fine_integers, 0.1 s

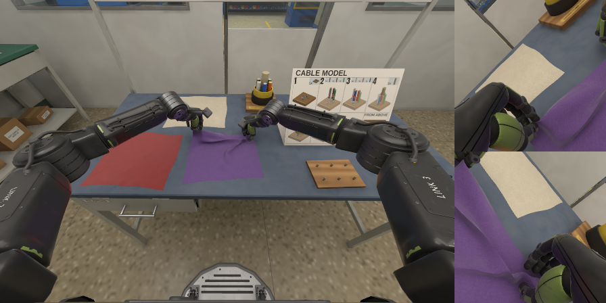R 648 -92 814, 2 0 -100, 92 40 2, 21, tips 16 32 123, 21 67 124, 4 70 125, -13 71 122, -28 73 110. L 647 127 853, 5 -1 -100, -98 20 -5, 0, tips 16 -46 122, 22 -57 126, 4 -55 124, -13 -52 122, -28 -54 109. Base. Head 0 48. Camera 102 0 1322, 67 0 -74, 0 -100 0
64826,-9213,81385,17079,26176,214,2121,1573,3248,12258,2088,6732,12444,375,7006,12453,-1251,7121,12174,-2790,7304,10957,64748,12667,85331,-19610,24105,-673,0,1586,-4583,12151,2233,-5681,12560,434,-5504,12402,-1256,-5178,12152,-2798,-5380,10893,0,0,0,11,8370

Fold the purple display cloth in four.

64821,-9230,81302,17096,26207,144,3887,1495,1999,12418,2090,7516,12571,375,7366,12602,-1250,7306,12172,-2785,7480,10953,64790,12667,85300,-19612,24105,-668,0,1729,-5986,11497,2031,-4467,12096,477,-5230,12297,-1256,-5246,12152,-2789,-5376,10894,-6,-5,1,20,8369
